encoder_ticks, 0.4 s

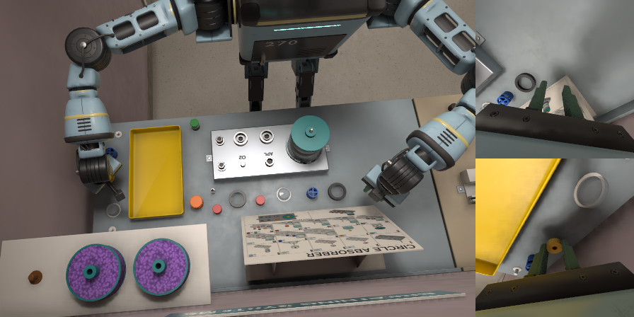R joints 118 74 -120 79 86 -79 -44, 413 -622 39, -17 -20 -97, 77 -64 0, 27. L joints 114 33 -105 88 -86 78 4, 541 184 92, 0 0 -100, 77 64 0, 31. Torso joints 460. Base. Camera 736 -205 1133, -31 0 -95, 7 100 -2
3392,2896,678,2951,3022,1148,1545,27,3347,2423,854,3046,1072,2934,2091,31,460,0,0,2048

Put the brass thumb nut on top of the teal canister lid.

3442,2932,721,3173,2964,1060,1593,21,3347,2423,854,3047,1072,2934,2092,31,460,0,0,2048
